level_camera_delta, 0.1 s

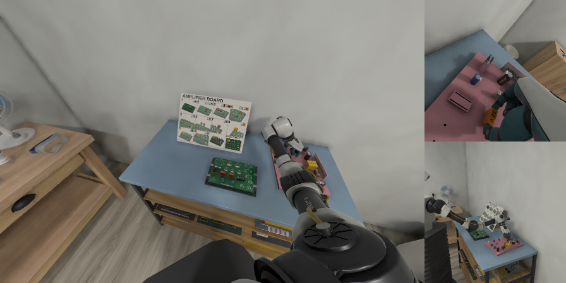R 442 596 539, 0 100 0, 99 0 -14, 14, tips 15 26 125, 15 67 126, 6 43 74, -10 40 66, -21 39 60. Base. Head -26 41. Camera 636, 1 68 73, 100 -1 0

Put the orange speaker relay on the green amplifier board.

R500500500500500500486t500507498i501492497m500500500r500500499l500500499 B500500500 E501500
